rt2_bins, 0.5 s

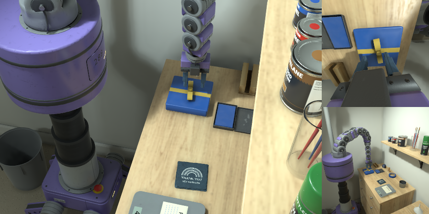R 446 149 88, 0 0 -100, -99 -15 -1, 50. Camera 604 -936 1212, -16 63 -76, 97 25 0

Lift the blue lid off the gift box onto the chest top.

0 119 123 98 128 128 128 174
